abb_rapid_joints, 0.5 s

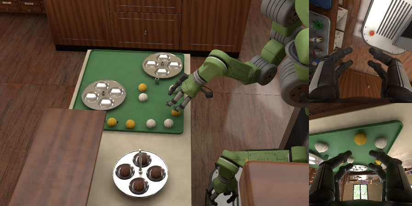R joints -42 -30 58 100 111 125 82, 439 -14 899, 57 -4 -82, 8 100 0, 41, tips 19 -28 147, 18 29 146, -18 28 146, -18 -28 146. L joints -4 -44 21 96 25 -87 49, 213 187 560, 0 0 -100, -94 -34 0, 39, tips 18 27 147, 18 -27 147, -18 -27 147, -18 27 147. Torso joints 640. Base. Camera 397 997 1889, 8 -70 -71, -99 -12 1
T_ROB_R: MoveAbsJ [-42.0,-30.2,57.8,99.9,111.0,125.3,81.8], vmax, fine, tool0;
T_ROB_R: g_MoveTo 40.7;
T_ROB_R: Set_thumb [18.7,-28.0,146.6];
T_ROB_R: Set_index [18.4,28.6,146.3];
T_ROB_R: Set_middle [-18.4,28.1,146.3];
T_ROB_R: Set_ring [-18.4,-28.3,146.5];
T_ROB_L: MoveAbsJ [-4.4,-43.7,20.7,95.9,25.3,-86.7,49.4], vmax, fine, tool0;
T_ROB_L: g_MoveTo 38.8;
T_ROB_L: Set_thumb [18.4,27.5,146.8];
T_ROB_L: Set_index [18.4,-27.3,146.6];
T_ROB_L: Set_middle [-18.4,-27.3,146.6];
T_ROB_L: Set_ring [-18.4,27.4,146.6];
Set_torso [639.7];
Set_base [0.0,0.0,0.0];

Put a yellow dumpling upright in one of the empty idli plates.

T_ROB_R: MoveAbsJ [-42.3,-29.7,51.8,101.1,114.7,119.4,87.4], vmax, fine, tool0;
T_ROB_R: Set_thumb [18.7,-28.2,146.6];
T_ROB_R: Set_index [18.4,28.7,146.3];
T_ROB_R: Set_middle [-18.4,28.2,146.2];
T_ROB_R: Set_ring [-18.4,-29.0,146.4];
T_ROB_L: g_MoveTo 39.2;
T_ROB_L: Set_thumb [18.4,27.7,146.8];
T_ROB_L: Set_index [18.4,-27.9,146.8];
T_ROB_L: Set_middle [-18.4,-27.9,146.8];
T_ROB_L: Set_ring [-18.4,27.7,146.8];
Set_base [-0.1,-0.1,0.0];
